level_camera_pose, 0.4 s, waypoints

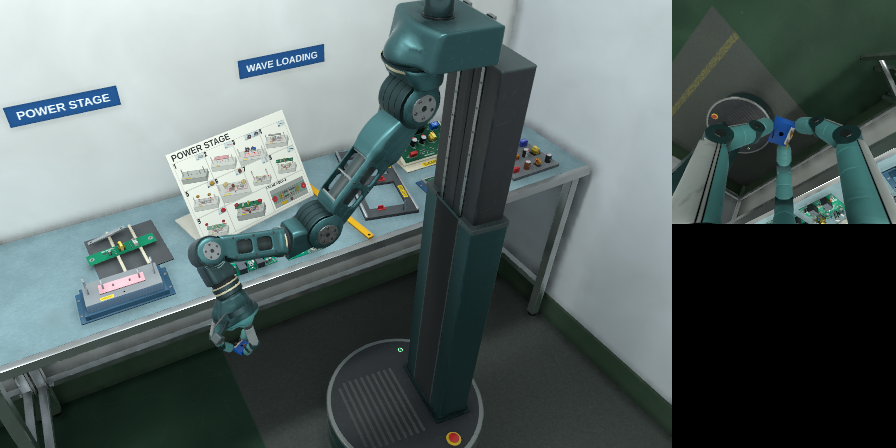R -223 1023 851, 0 100 0, -73 0 69, 31, tips 0 -23 152, 21 12 152, -21 12 152. Base. Camera 1145, 0 62 78, 100 1 0
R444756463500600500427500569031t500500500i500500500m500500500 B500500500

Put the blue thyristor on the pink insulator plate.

R443757462500600500427500569016t500504499i498497499m502497499 B595500498
